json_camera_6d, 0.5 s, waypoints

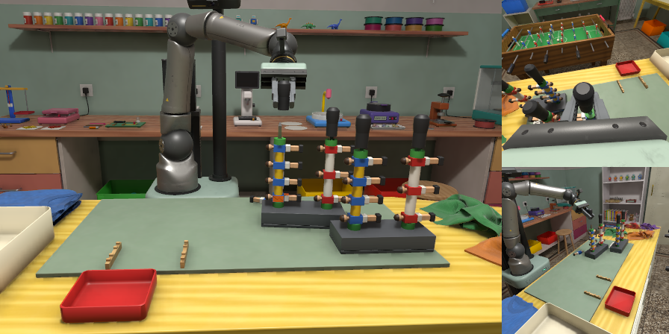R 76 -151 882, -5 77 -63, -100 -2 5, 26. Base. Camera 393, 1 -96 -27
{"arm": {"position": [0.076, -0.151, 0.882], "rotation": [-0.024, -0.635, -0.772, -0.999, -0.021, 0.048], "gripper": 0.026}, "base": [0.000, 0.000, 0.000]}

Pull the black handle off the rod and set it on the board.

{"arm": {"position": [0.157, -0.127, 0.973], "rotation": [-0.023, -0.636, -0.772, -0.999, -0.022, 0.048], "gripper": 0.000}, "base": [0.000, 0.000, 0.000]}
